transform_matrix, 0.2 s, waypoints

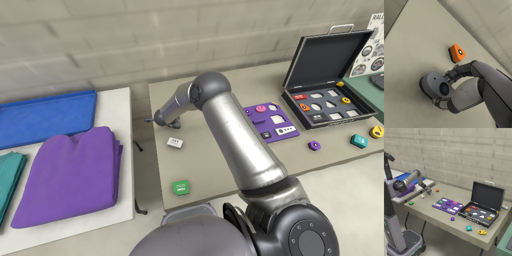R 572 -31 27, 0 0 -100, 86 -51 0, 31, tips 13 18 104, 20 62 105, 6 62 105, -8 33 53. Base. Head -14 57. Camera 119 -18 663, 52 -13 -84, -25 -97 0
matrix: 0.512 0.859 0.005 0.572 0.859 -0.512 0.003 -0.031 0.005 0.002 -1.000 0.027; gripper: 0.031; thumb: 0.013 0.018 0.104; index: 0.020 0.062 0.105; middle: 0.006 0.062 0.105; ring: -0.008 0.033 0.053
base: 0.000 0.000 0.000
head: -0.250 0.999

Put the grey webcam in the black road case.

matrix: 0.522 0.853 -0.005 0.571 0.853 -0.522 -0.003 -0.031 -0.005 -0.002 -1.000 0.027; gripper: 0.016; thumb: 0.014 0.035 0.100; index: 0.019 0.052 0.104; middle: 0.005 0.053 0.103; ring: -0.008 0.033 0.051
